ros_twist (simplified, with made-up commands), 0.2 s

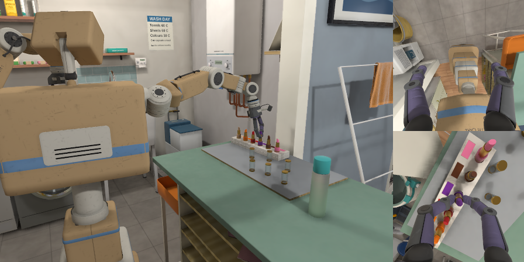R 157 -823 98, -20 -17 -97, -63 78 0, 9, tips 0 -13 145, 0 13 146. L 404 71 285, 0 0 -100, 0 -100 0, 126, tips 0 75 146, 0 -74 147. Base. Camera -961 -63 501, 90 -34 -27, -36 -93 -2

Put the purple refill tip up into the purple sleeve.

right_twist: {linear: {x: -0.001, y: 0.001, z: -0.018}, angular: {x: 0.00, y: 0.00, z: 0.00}}
right_gripper: {position: 0.000}
right_thumb: {thumb_x: 0.000, thumb_y: 0.000, thumb_z: 0.000}
right_index: {index_x: 0.000, index_y: 0.000, index_z: 0.000}
left_twist: {linear: {x: 0.000, y: 0.000, z: 0.000}, angular: {x: 0.00, y: 0.00, z: 0.00}}
left_gripper: {position: 0.126}
left_thumb: {thumb_x: 0.000, thumb_y: 0.000, thumb_z: 0.000}
left_index: {index_x: 0.000, index_y: 0.000, index_z: 0.000}
cmd_vel: {linear: {x: 0.000, y: 0.000}, angular: {z: 0.00}}
